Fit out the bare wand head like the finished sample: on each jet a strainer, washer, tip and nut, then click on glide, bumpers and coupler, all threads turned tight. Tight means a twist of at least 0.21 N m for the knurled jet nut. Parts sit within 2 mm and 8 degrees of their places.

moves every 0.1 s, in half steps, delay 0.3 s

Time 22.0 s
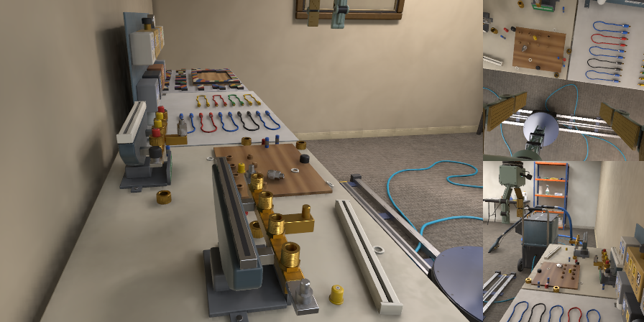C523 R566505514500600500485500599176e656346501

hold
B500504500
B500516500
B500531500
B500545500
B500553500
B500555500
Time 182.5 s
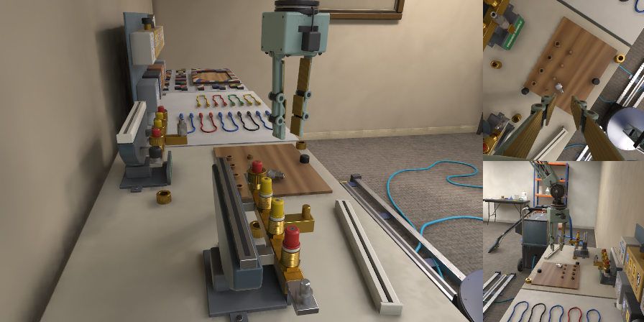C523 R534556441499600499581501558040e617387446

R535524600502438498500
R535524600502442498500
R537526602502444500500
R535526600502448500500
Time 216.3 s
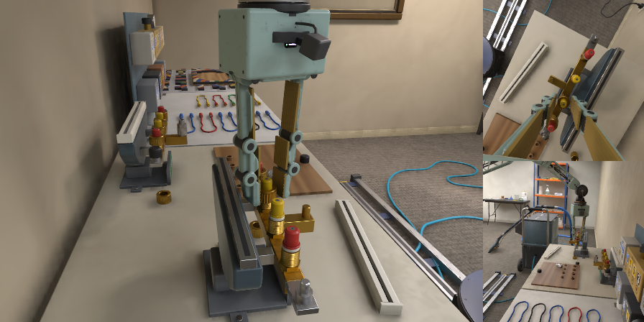C523 R515555365500600500415500447039e611412401

R500500500500472500500
hold
hold
R500500500500502500483
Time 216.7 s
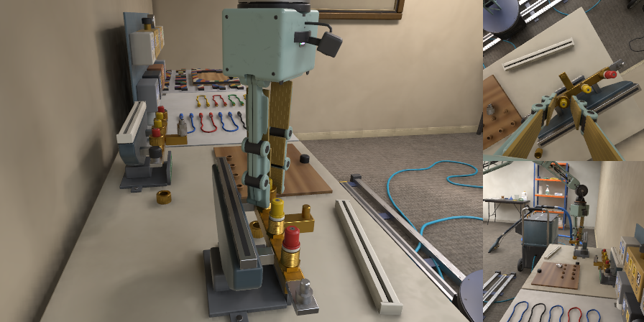C523 R515556365500600500452500412039e611412401

hold
hold
hold
hold
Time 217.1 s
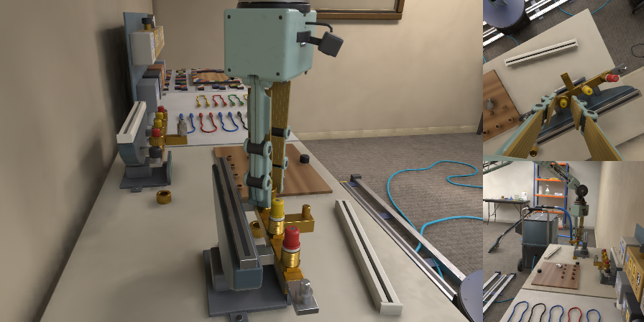C523 R515555365500600500455500411039e611412401

hold
hold
hold
R500500500500502500500
R500500500500526500500
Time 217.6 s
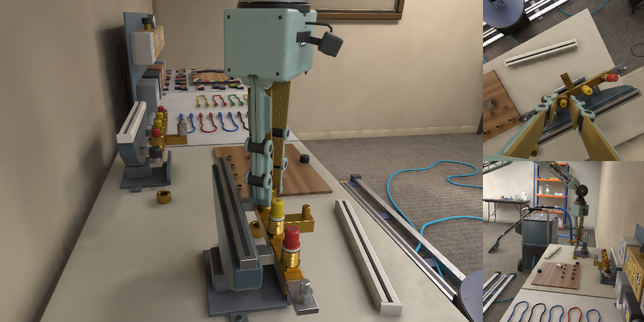C523 R515556365500600500455500411030e611412401

R500500500500560500500
R500500500500580500500
R500500500500582500500
R500500500500582500500
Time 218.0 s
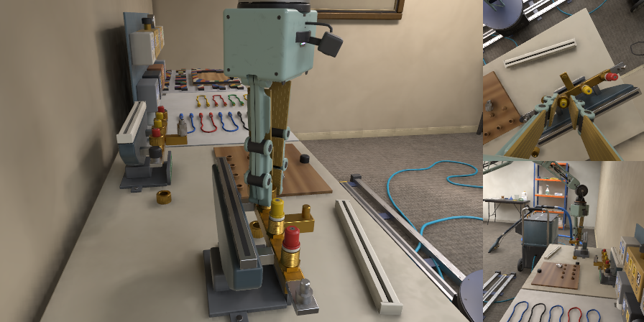C523 R515556365500600500449500414030e611412401

R502500500500584500500
R502500500500584500500
R502500500500582500500
R502500500500582500500
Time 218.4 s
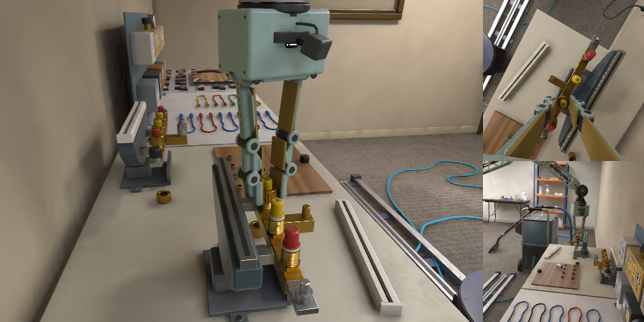C523 R515556365500600500410500457030e611413401

R502500500500582500500
R502500500500584500500
R502500500500584500500
R502500500500584500500
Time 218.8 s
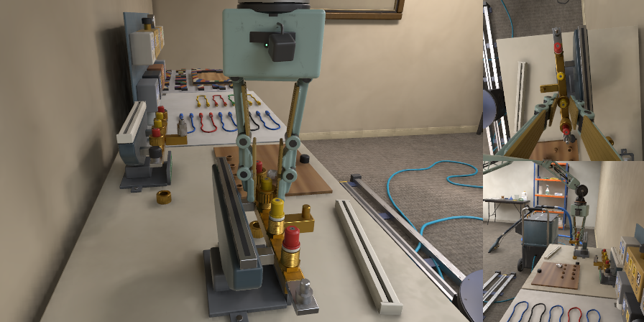C523 R515556365500600500401500516030e611413401

R502500500500582500500
R502500500500582500500
R502500500500582500500
R502500500500582500500
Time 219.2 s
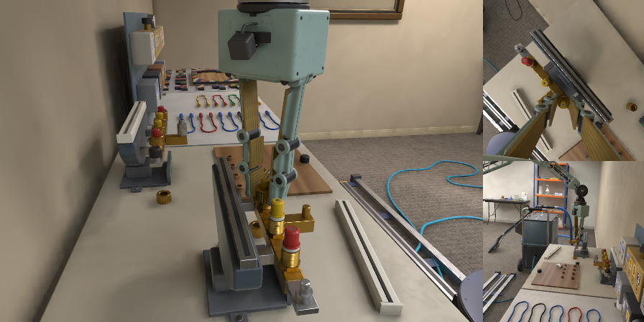C523 R515556365500600500429500570030e611413401

R502500500500584500500
R502500500500584500500
R502500500500584500500
R502500498500582500500
